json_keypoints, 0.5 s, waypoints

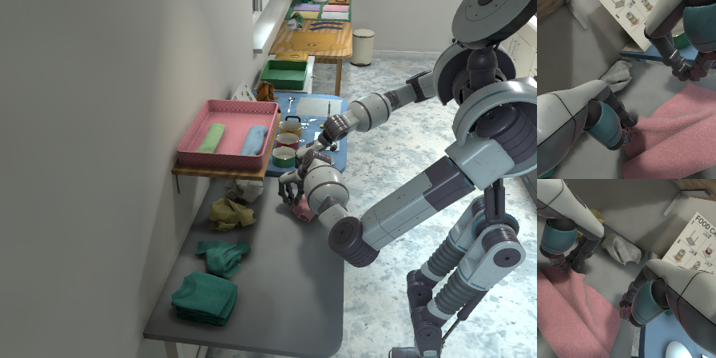R 556 -363 814, -2 0 -100, 100 -5 -2, 0, tips 21 42 153, 29 58 153, 6 63 154. L 601 -205 790, -2 1 -100, -92 39 3, 1, tips 21 -39 153, 30 -60 154, 6 -59 153. Base. Camera 456 1285 1892, 13 -82 -56, -99 -15 -1
{"right": {"points": [558.5, -362.9, 933.9, 546.1, -362.5, 814.2, 566.1, -363.6, 813.7], "thumb": [20.6, 42.5, 153.0], "index": [29.3, 57.8, 153.2], "middle": [6.2, 62.6, 153.8]}, "left": {"points": [603.6, -206.6, 909.7, 591.2, -201.1, 790.0, 610.3, -209.2, 789.5], "thumb": [21.0, -38.7, 153.0], "index": [29.8, -60.4, 154.1], "middle": [5.9, -59.1, 153.5]}, "base": [0.0, 0.0, 0.000]}

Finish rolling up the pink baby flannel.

{"right": {"points": [569.9, -365.0, 926.4, 554.4, -363.9, 807.0, 574.3, -364.9, 806.1], "thumb": [21.7, 43.7, 152.4], "index": [30.4, 62.5, 154.0], "middle": [6.1, 61.9, 153.1]}, "left": {"points": [615.9, -209.8, 889.9, 601.4, -203.4, 770.5, 619.8, -211.3, 769.6], "thumb": [21.9, -46.6, 150.9], "index": [29.4, -54.9, 152.0], "middle": [6.0, -57.3, 152.6]}, "base": [0.3, 0.2, 0.000]}
